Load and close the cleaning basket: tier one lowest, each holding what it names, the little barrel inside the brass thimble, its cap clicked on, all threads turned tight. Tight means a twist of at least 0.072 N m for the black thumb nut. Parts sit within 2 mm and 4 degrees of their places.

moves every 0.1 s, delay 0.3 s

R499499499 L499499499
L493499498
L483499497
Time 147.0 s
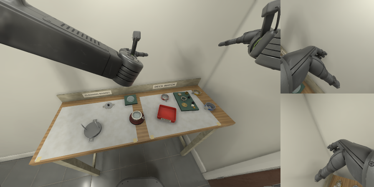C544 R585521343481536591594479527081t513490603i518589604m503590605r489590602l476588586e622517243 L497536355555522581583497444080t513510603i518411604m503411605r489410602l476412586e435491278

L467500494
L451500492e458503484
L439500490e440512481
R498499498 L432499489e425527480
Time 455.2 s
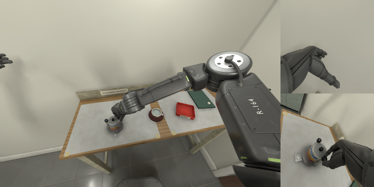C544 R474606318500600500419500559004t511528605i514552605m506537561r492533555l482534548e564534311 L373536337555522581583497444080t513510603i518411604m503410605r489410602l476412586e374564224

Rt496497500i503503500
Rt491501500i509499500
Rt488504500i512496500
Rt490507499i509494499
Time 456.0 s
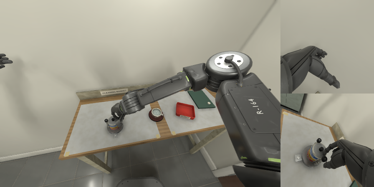C544 R474606318500600500419500559006t502526605i524553605m506537561r492533555l482534548e564534311 L373536337555522581583497444080t513510603i518411604m503410605r489410602l476412586e374564224

hold
Rt508504499i497495498
Ri496495498
Rt508505498i495495497
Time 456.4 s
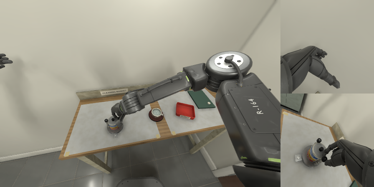C544 R474606318500600500419500559000t503532605i522548605m506537561r492533555l482534548e564534311 L373536337555522581583497444080t513510603i518411604m503410605r489410602l476412586e374564224

Rt508506498
Rt508507497i496494497
Rt508508498i497493498
Rt507508497
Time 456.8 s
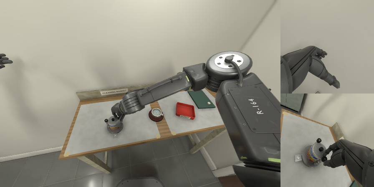C544 R474606318500600500419500559001t506530605i519550605m506537561r492533555l482534548e564534311 L373536337555522581583497444080t513510603i518411604m503410605r489410602l476412586e374564224

Rt503499500i498501500
Rt502496500i499504500
Rt501495500i499505500
Rt499497500i502504500
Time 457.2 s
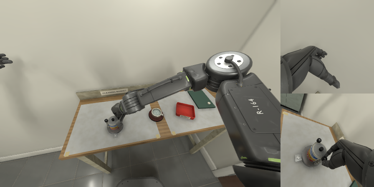C544 R474607318500600500419500559004t512528605i513552605m506537561r492533555l482534548e564534311 L373536337555522581583497444080t513510603i518411604m503410605r489410602l476412586e374564224

Rt493499500i507501500
Rt488503500i511497500
Rt488506500i511494500
Rt494507500i506494500
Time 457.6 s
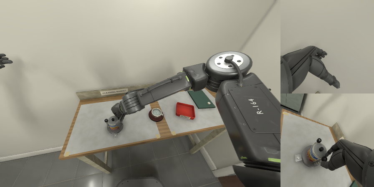C544 R474606318500600500419500559011t513523605i513556605m506537561r492533555l482534548e564534311 L373536337555522581583497444080t513510603i518411604m503410605r489410602l476412586e374564224

Rt501509499i500492499
Rt507510499i495491498
Rt508509498i495491497
Rt507505499i496495498
